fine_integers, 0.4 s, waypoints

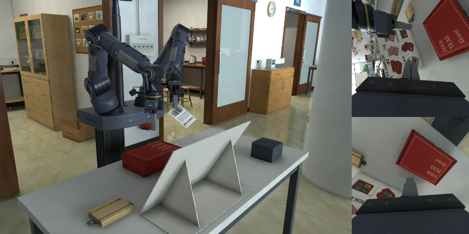R 548 -244 203, 0 0 -100, -59 81 0, 0. L 530 -90 262, 59 -56 -58, -44 37 -82, 0. Base. Camera 1352 -969 538, -66 71 -26, 73 68 1
54823,-24369,20277,-9684,29878,-74,0,53042,-8974,26184,-10326,22966,-12043,22,0,0,0

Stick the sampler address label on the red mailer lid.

54830,-24345,20278,-9697,29875,-88,7,46943,-19536,18726,-10038,20564,-15818,0,-11,3,0
